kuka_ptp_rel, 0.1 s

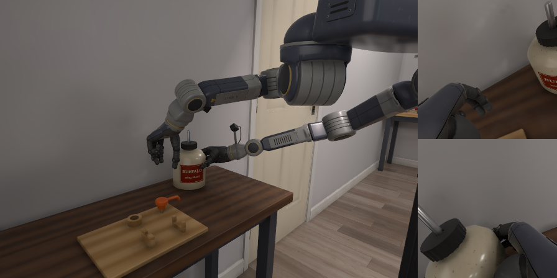R joints -16 59 -81 35 75 1 64, 593 280 89, -4 91 -41, 100 5 0, 96, tips 15 -17 119, 21 110 122, 4 109 124, -12 105 121, -28 103 103. L joints -19 87 99 113 -48 -70 -73, 421 433 160, 0 -1 -100, -86 -51 0, 52, tips 15 -14 124, 23 -80 125, 6 -81 125, -10 -40 66, -22 -39 59. Torso joints 574. Base. Camera -332 590 415, 91 -36 -23, -36 -93 1

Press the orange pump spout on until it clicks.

R: GRIP(95.6)
L: PTP_REL {A1 -0.11, A2 -0.85, A3 1.44, A4 0.34, A5 0.87, A6 2.56, A7 2.85}
L: GRIP(52.0)
